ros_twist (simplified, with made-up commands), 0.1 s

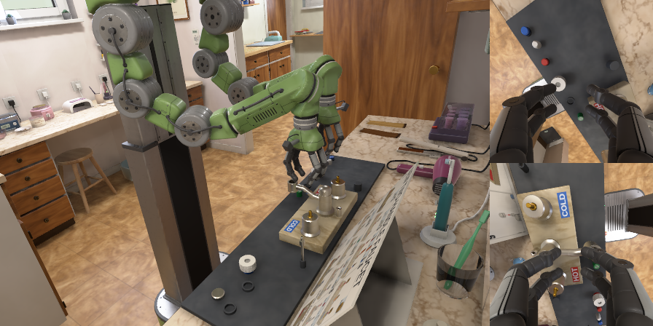R 467 -4 147, -1 0 -100, -99 13 1, 29, tips 18 -23 146, 18 22 146, -18 22 146, -18 -22 147. L 436 220 142, 0 0 -100, 86 -51 0, 46, tips 19 31 147, 18 -31 147, -18 -31 147, -18 31 147. Base. Camera 816 -739 593, -54 72 -43, 82 56 -10

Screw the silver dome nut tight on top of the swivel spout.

right_twist: {linear: {x: 0.150, y: 0.004, z: -0.007}, angular: {x: 0.00, y: -0.01, z: -0.61}}
right_gripper: {position: 0.028}
right_thumb: {thumb_x: 0.000, thumb_y: 0.000, thumb_z: 0.000}
right_index: {index_x: 0.000, index_y: 0.000, index_z: 0.000}
right_middle: {middle_x: 0.000, middle_y: 0.000, middle_z: 0.000}
right_ring: {ring_x: 0.000, ring_y: 0.000, ring_z: 0.000}
left_twist: {linear: {x: 0.000, y: 0.000, z: 0.000}, angular: {x: 0.00, y: 0.00, z: 0.00}}
left_gripper: {position: 0.046}
left_thumb: {thumb_x: 0.000, thumb_y: 0.000, thumb_z: 0.000}
left_index: {index_x: 0.000, index_y: 0.000, index_z: 0.000}
left_middle: {middle_x: 0.000, middle_y: 0.000, middle_z: 0.000}
left_ring: {ring_x: 0.000, ring_y: 0.000, ring_z: 0.000}
cmd_vel: {linear: {x: 0.000, y: 0.000}, angular: {z: 0.00}}
